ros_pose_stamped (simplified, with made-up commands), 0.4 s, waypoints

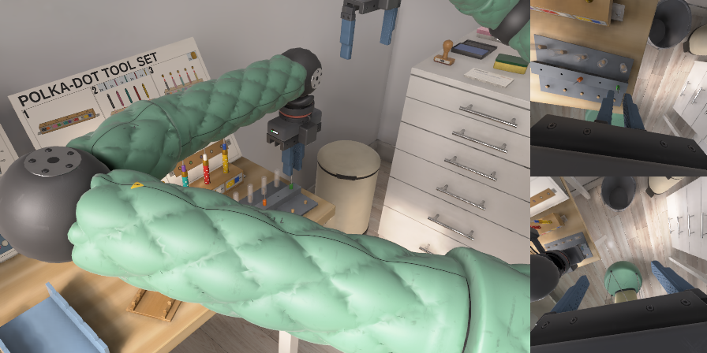R 636 -81 308, 0 0 -100, 0 -100 0, 110. L 660 82 79, 0 0 -100, 7 -100 0, 18. Camera 108 635 620, 61 -53 -59, -65 -76 1
right_pose: {position: {x: 0.6362, y: -0.0813, z: 0.3080}, orientation: {x: 1.000, y: 0.000, z: -0.001, w: 0.001}}
right_gripper: {position: 0.1100}
left_pose: {position: {x: 0.6605, y: 0.0816, z: 0.0790}, orientation: {x: -0.999, y: -0.035, z: -0.002, w: 0.001}}
left_gripper: {position: 0.0176}

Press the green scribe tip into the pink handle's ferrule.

right_pose: {position: {x: 0.6363, y: -0.0811, z: 0.3079}, orientation: {x: 1.000, y: 0.000, z: 0.000, w: 0.001}}
left_pose: {position: {x: 0.6601, y: 0.0827, z: 0.0732}, orientation: {x: -0.999, y: -0.035, z: -0.003, w: 0.001}}
